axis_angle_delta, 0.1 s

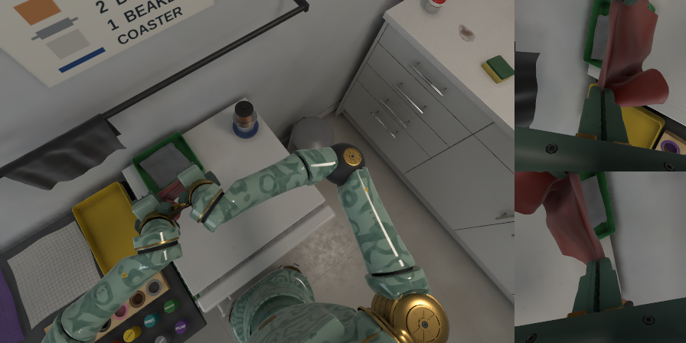R 568 -50 1127, 67 4 -74, 75 0 67, 2. L 564 51 1127, 66 -5 -75, -75 0 -66, 2. Base. Camera 307 -72 1795, 25 -18 -95, -58 -82 0

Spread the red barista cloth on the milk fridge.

right position: 0.0 0.0 0.0; rotation: 0.49 -0.61 -0.63 0.1; gripper: 0.0
left position: 0.0 0.0 0.0; gripper: 0.4
base: 0.0 0.0 0.0
